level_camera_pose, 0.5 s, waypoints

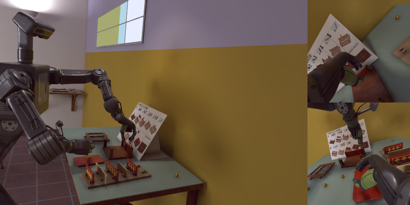R -321 456 1175, -8 54 84, 97 -15 18, 30, tips 15 25 124, 24 70 126, 6 70 126, -10 40 66, -22 39 60. L -110 420 1277, -4 99 15, -91 2 -40, 23, tips 15 -28 125, 23 -66 125, 6 -66 125, -10 -41 66, -22 -39 60. Base. Camera 535, 1 15 99, 100 -10 0
R420614544492554584597485518030t500500500i500500500m500500500r500500500l500500500 L472605569496599515409502460023t500500500i500500500m500500500r500500500l500500500 B500500500

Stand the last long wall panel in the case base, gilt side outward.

R420614544493553584597485518030r500500499 L468601523510598483412501453023
